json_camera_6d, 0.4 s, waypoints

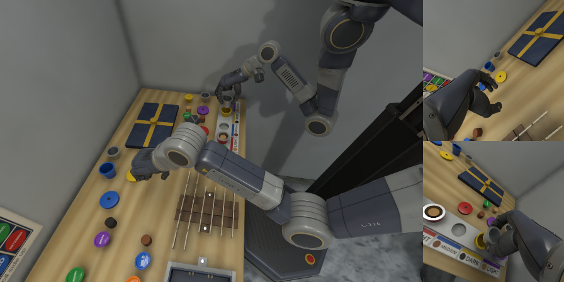R 65 -167 785, -6 64 77, -99 -13 3, 29, tips 15 24 124, 24 68 126, 6 69 125, -10 42 57, -22 41 52. L -161 94 554, -5 63 78, 94 29 -17, 34, tips 14 -23 124, 24 -72 126, 7 -71 126, -10 -40 66, -21 -39 59. Base. Camera 595, 4 -63 -77
{"right": {"position": [0.065, -0.167, 0.785], "rotation": [-0.125, 0.760, -0.638, -0.990, -0.135, 0.034], "gripper": 0.029, "thumb": [0.015, 0.024, 0.124], "index": [0.024, 0.068, 0.126], "middle": [0.006, 0.069, 0.125], "ring": [-0.010, 0.042, 0.057], "little": [-0.022, 0.041, 0.052]}, "left": {"position": [-0.161, 0.094, 0.554], "rotation": [0.334, -0.721, 0.607, 0.941, 0.291, -0.172], "gripper": 0.034, "thumb": [0.014, -0.023, 0.124], "index": [0.024, -0.072, 0.126], "middle": [0.007, -0.071, 0.126], "ring": [-0.010, -0.040, 0.066], "little": [-0.021, -0.039, 0.059]}, "base": [0.000, 0.000, 0.000]}

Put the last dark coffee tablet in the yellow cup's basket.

{"right": {"position": [0.065, -0.167, 0.785], "rotation": [-0.124, 0.760, -0.638, -0.990, -0.134, 0.033], "gripper": 0.014, "thumb": [0.016, 0.031, 0.123], "index": [0.023, 0.064, 0.125], "middle": [0.006, 0.066, 0.124], "ring": [-0.011, 0.042, 0.057], "little": [-0.021, 0.041, 0.052]}, "left": {"position": [-0.276, 0.182, 0.490], "rotation": [-0.024, -0.775, 0.632, 0.998, 0.018, 0.059], "gripper": 0.034, "thumb": [0.015, -0.023, 0.124], "index": [0.024, -0.072, 0.126], "middle": [0.006, -0.071, 0.126], "ring": [-0.010, -0.040, 0.066], "little": [-0.021, -0.039, 0.059]}, "base": [0.000, 0.000, 0.000]}
